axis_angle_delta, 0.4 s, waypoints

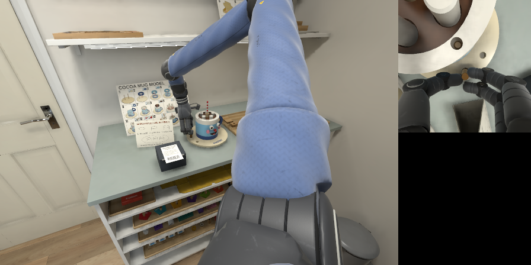R 559 -766 55, -15 -9 -98, -38 93 -3, 3, tips 0 -15 159, 15 14 160, -15 7 158. Base. Head -60 32. Camera 100 -86 561, 43 -73 -53, -86 -51 0

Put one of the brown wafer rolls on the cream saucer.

position: 0.1 0.0 -0.5; rotation: 0.78 0.62 -0.03 0.1; gripper: 0.0; thumb: 0.0 0.4 -0.3; index: 0.0 -0.7 -0.4; middle: 0.0 0.0 0.0
base: 0.0 0.0 0.0
